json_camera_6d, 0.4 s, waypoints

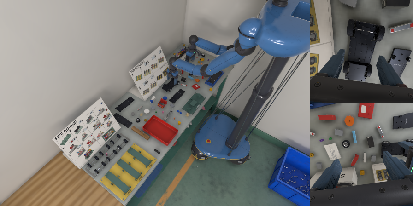R 304 -358 1864, 0 62 78, -60 63 -50, 94. L 152 -201 1925, 0 63 78, 74 52 -42, 73. Base. Camera 1444, 0 -62 -78
{"right": {"position": [0.304, -0.358, 1.864], "rotation": [0.801, 0.468, -0.374, -0.599, 0.626, -0.499], "gripper": 0.094}, "left": {"position": [0.152, -0.201, 1.925], "rotation": [0.674, -0.577, 0.461, 0.739, 0.524, -0.423], "gripper": 0.073}, "base": [0.000, 0.000, 0.000]}

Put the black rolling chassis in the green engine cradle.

{"right": {"position": [0.304, -0.358, 1.863], "rotation": [0.800, 0.468, -0.374, -0.599, 0.626, -0.499], "gripper": 0.094}, "left": {"position": [0.150, -0.195, 1.930], "rotation": [0.675, -0.577, 0.460, 0.738, 0.527, -0.422], "gripper": 0.073}, "base": [0.000, 0.000, 0.000]}
